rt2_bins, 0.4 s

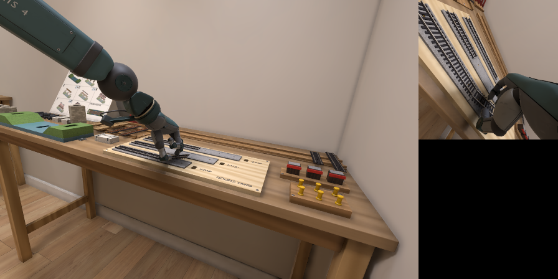R 522 -638 23, -15 -36 -92, 89 -46 3, 14, tips 17 26 107, 18 65 108, 6 44 65. Base. Camera 25 -682 226, 96 -9 -27, -7 -99 8

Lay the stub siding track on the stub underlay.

0 128 127 126 128 128 128 255 128 128 128 128 128 128 128 128 128 128 128 128
